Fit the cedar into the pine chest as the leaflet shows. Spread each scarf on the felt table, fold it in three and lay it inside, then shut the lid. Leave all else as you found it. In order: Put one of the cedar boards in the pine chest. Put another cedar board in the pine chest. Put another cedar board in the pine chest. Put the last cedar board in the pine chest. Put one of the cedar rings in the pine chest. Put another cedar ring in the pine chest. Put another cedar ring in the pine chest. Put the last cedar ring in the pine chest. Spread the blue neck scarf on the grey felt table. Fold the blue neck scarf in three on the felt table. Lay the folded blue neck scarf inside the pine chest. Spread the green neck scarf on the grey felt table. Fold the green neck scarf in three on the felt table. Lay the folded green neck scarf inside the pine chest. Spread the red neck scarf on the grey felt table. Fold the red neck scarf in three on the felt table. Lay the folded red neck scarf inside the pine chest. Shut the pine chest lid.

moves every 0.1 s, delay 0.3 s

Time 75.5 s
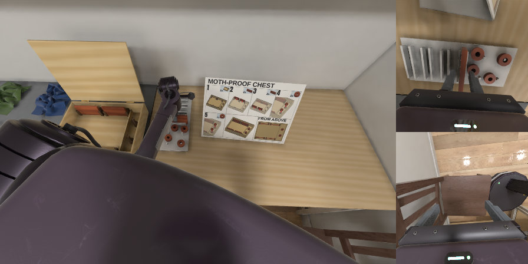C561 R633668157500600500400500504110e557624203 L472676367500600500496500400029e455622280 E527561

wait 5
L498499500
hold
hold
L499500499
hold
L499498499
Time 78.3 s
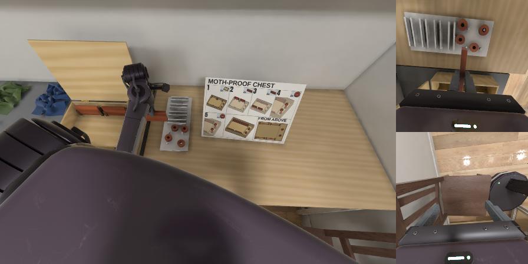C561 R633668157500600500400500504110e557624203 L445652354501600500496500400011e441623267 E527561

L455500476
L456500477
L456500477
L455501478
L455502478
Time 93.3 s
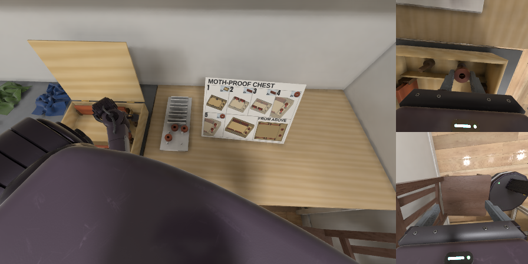C561 R633668157500600500400500504110e557624203 L416676339500600500496500400036e451624258 E527561

L499514500
L499514499
L499512499
L499510499
L499508499
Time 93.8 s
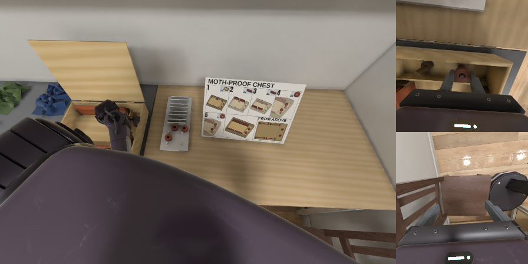C561 R633668157500600500400500504110e557624203 L417680340500600500496500400036e452624259 E527561

L500506499
L500505500
L500506500
hold
hold
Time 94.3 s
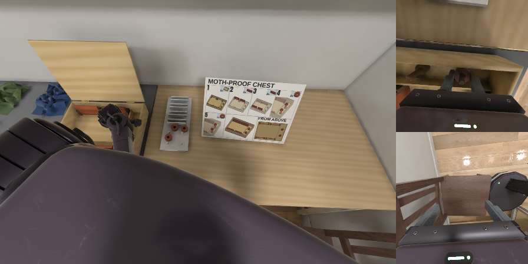C561 R633668157500600500400500504110e557624203 L416685340500600500496500400036e454624259 E527561

L500504500
L500502499500500500512
L500501499
hold
hold
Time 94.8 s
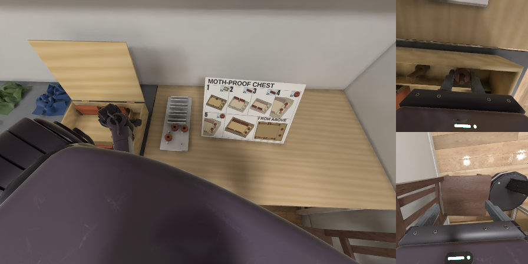C561 R633668158500600500400500504110e557624204 L416685340500600500496500400036e454624260 E527561

L499500500
hold
hold
hold
L500493499
L500484499
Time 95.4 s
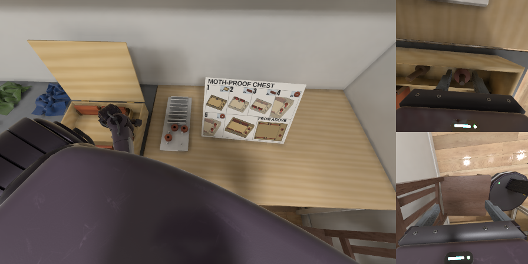C561 R633668157500600500400500504110e557624203 L416685340500600500496500400048e454624259 E527561

L499475500
L499470499
L501470499
L506474500500502499500
L513482501500507500500
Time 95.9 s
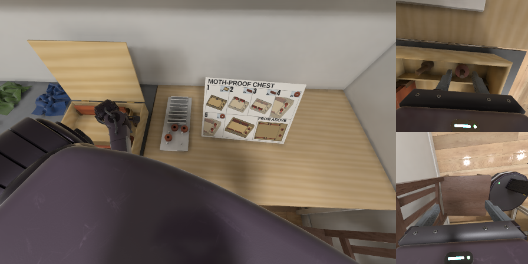C561 R633668157500600500400500504110e557624203 L416677340500600500496500400048e452624258 E527561

L521490502500513500500
L527496502500517500500
L530500503500518499500
L531502503500518499500
L532502503500518500500
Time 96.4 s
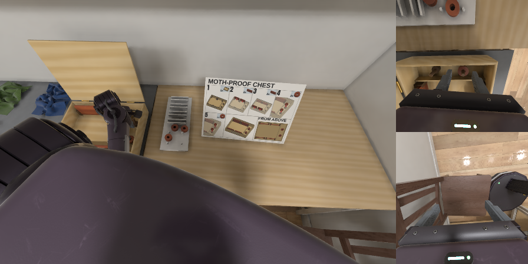C561 R633668157500600500400500504110e557624203 L424667340500600501482500402048e447624255 E527561

L532502502500518500500
L531501502500517500500
L531501503500517499500
L531501503500518499500
L532502503500518500500
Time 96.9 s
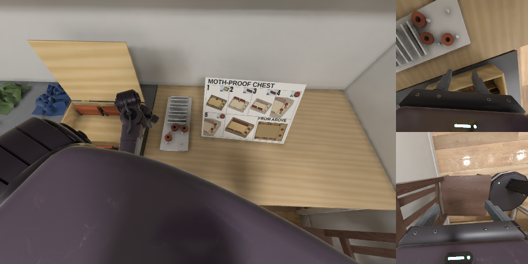C561 R633668157500600500400500504110e557624203 L442668342500600500450500413048e448624253 E527561

L530504503500517500500
L523510502500514499500
L516516501500509499500
L509523501500505500500
L502528500
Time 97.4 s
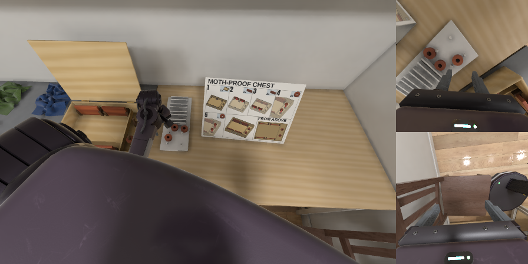C561 R633668157500600500400500504110e557624203 L460671344500600500423500436048e448624255 E527561

L499525499
L499518499
L499509500
hold
hold
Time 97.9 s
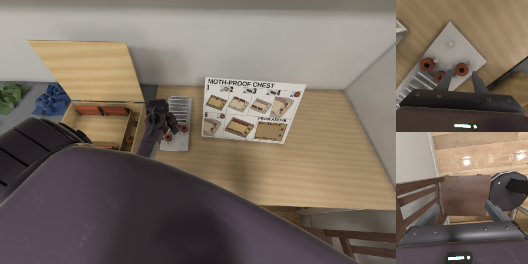C561 R633668157500600500400500504110e557624203 L462683344500600500421500439048e451624255 E527561

hold
L499506499
L499511499
L499512500
L499511500
L499507499
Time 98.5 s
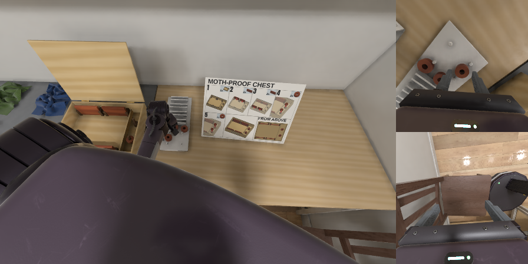C561 R633668157500600500400500504110e557624203 L462685344500600500421500439048e451624255 E527561

hold
hold
L499500500500500499460
L499500500500500499460
L499500500500500500460
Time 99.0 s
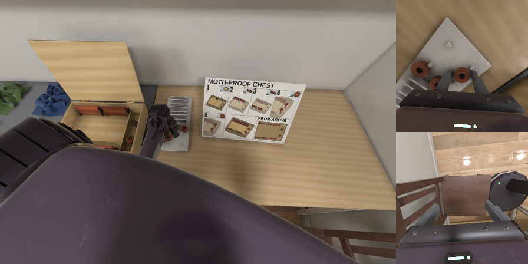C561 R633668157500600500400500504110e557624203 L462690344500600500421500439048e452624256 E527561

hold
hold
L499499499500500500463
hold
hold
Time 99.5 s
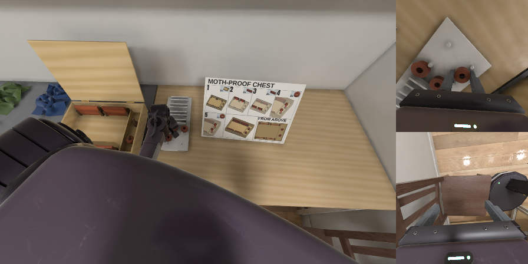C561 R633668157500600500400500504110e557624203 L462690344500600500421500439036e452624256 E527561

hold
L499500500
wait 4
L499494499
L499486500
L499479500
L498474500
L494473501500498500500
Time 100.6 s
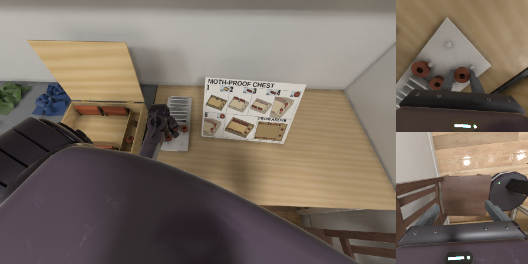C561 R633668157500600500400500504110e557624203 L462688344500600500421500439036e452624255 E527561

L490475503500495500500
L486477506500490500500
L482479508500485500500
L478481509500483500500
L476482510500483500500
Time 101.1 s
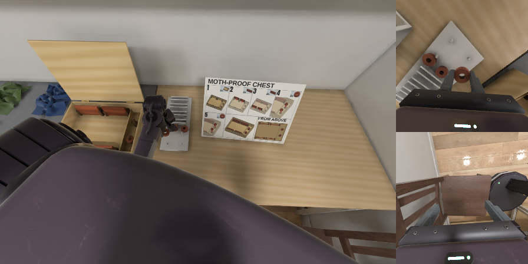C561 R633668157500600500400500504110e557624203 L460676345500600500423500436036e449624256 E527561

L473485511500484500500
L470489513500484500500
L468492514500483500500
L465495515500483500500
L464497515500483500500
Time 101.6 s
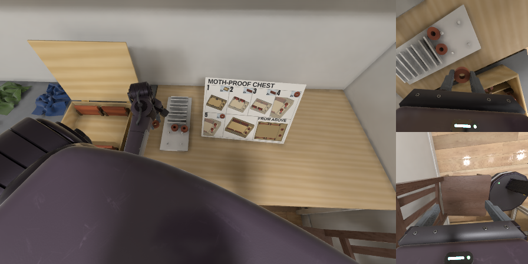C561 R633668157500600500400500504110e557624203 L447665351500600500448500415036e447624264 E527561

L464497515500483500500
L465496515501484500500
L466496515501484501500
L472497512500487501500
L479498508500491500500
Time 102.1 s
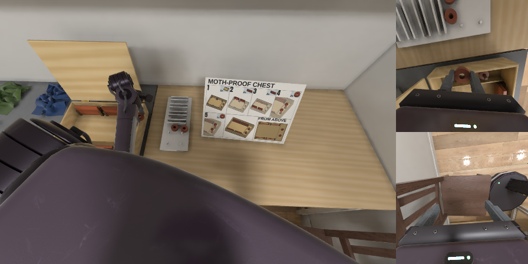C561 R633668157500600500400500504110e557624203 L428663359501600500478500402036e444623274 E527561

L489499504500495500500
hold
hold
hold
hold
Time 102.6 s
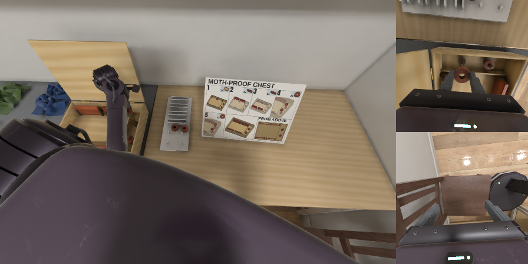C561 R633668157500600500400500504110e557624203 L417662364500600500496500400036e441621280 E527561

hold
L500507499
L500515499
L500519499
L500520499
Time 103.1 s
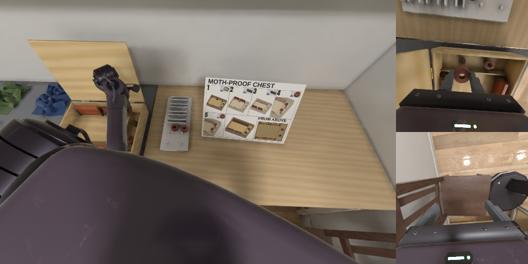C561 R633668157500600500400500504110e557624203 L417662365500600500496500400036e441621280 E527561

L500518499
L500514499
L500510499
L500507499
L499506499
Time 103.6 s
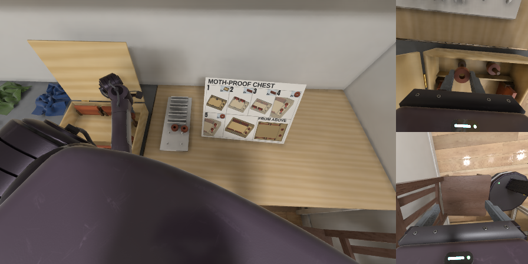C561 R633668157500600500400500504110e557624203 L418672364500600500496500400036e444622280 E527561

L499505500
hold
hold
hold
L499505498
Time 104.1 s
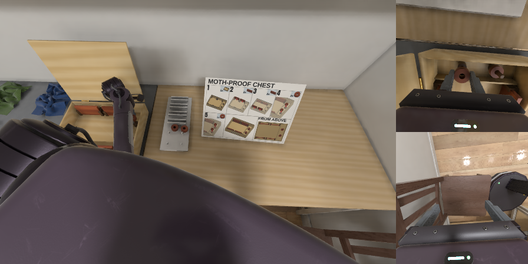C561 R633668157500600500400500504110e557624203 L418676365500600500496500400036e446622280 E527561

L500510499
L500512499
L499511499
L499512499
L500511500
L500508500
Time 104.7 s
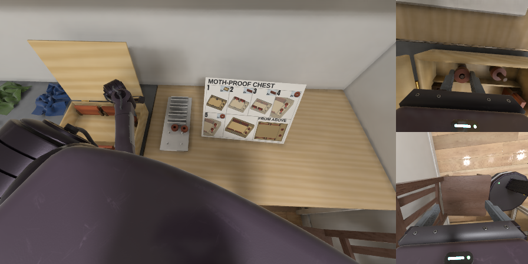C561 R633668157500600500400500504110e557624203 L418680364500600500496500400036e447622281 E527561

L500505499
L500504499
L499504499
hold
hold
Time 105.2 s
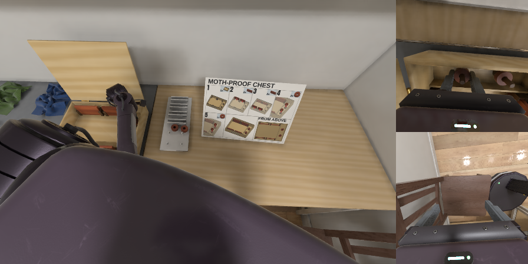C561 R633668157500600500400500504110e557624203 L418685364500600500496500400036e448622281 E527561

hold
hold
L499502499
L499501499500500500511
hold
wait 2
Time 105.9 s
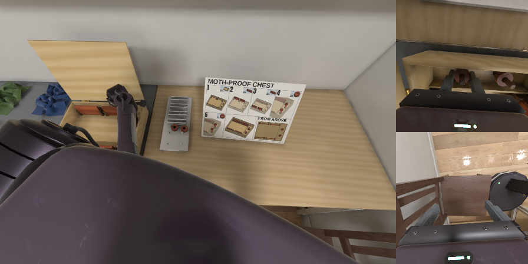C561 R633668157500600500400500504110e557624203 L418685365500600500496500400036e448622282 E527561

hold
hold
hold
hold
hold
L500492499
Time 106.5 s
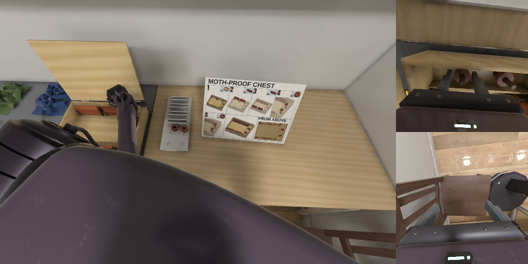C561 R633668157500600500400500504110e557624203 L418686364500600500496500400047e449622282 E527561

L500484500
L499475500
L500470499
L502470499
L506473498500501500500
L516481497500507500500
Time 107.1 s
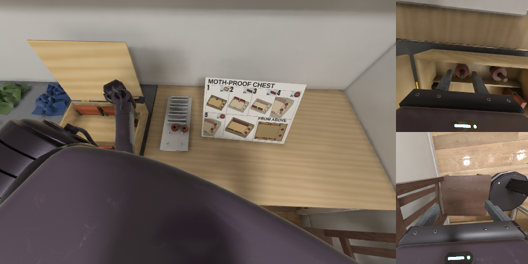C561 R633668157500600500400500504110e557624203 L418677364500600500496500400047e447622281 E527561

L526490496500514500500
L534496496500517499500
L538499495500517499500
L539501494500518500500
L539502494500518500500
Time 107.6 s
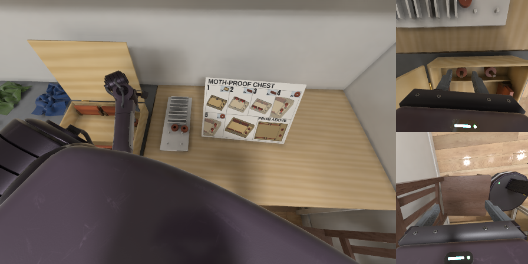C561 R633668157500600500400500504110e557624203 L427667363500600500482500402047e444622277 E527561

L538501495500518500500
L538502495500518500500
L539502495500518499500
L539501495500517499497
L538500495500517500500
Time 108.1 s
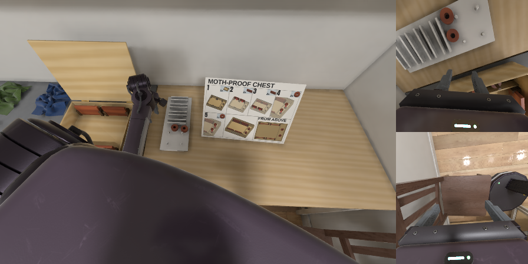C561 R633668157500600500400500504110e557624203 L450668361500600500447500415047e448624272 E527561

L538501495500518500500
L538502495500518499500
L536503495500517499500
L529509495500514500500
L520516497500510500500
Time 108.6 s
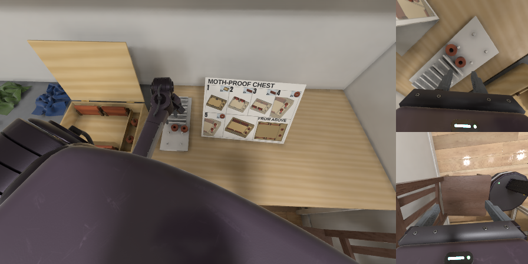C561 R633668157500600500400500504110e557624203 L472669358500600500422500438044e451624271 E527561

L509524499
L502528499500501499500
L499525499
L499518500
L499509500
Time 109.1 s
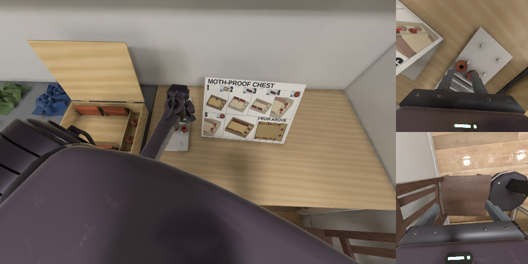C561 R633668157500600500400500504110e557624203 L482679357500600500413500451044e454624271 E527561

hold
hold
hold
L499501498500505500500
L499503497500509500500
L499504498500509500500
